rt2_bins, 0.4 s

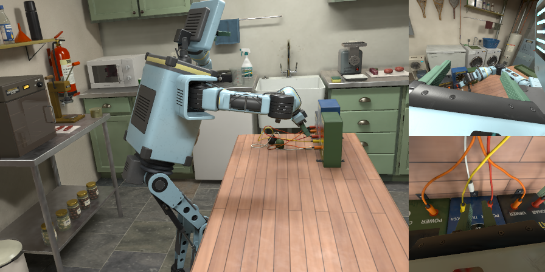R 584 -296 85, 45 -19 -87, 39 92 0, 22. L 330 46 565, 41 -91 -7, -91 -41 -9, 110. Base. Camera -562 -1629 682, 39 87 -32, 90 -43 -8

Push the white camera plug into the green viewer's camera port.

0 128 131 127 128 128 133 204 128 128 128 128 128 128 0 128 128 128
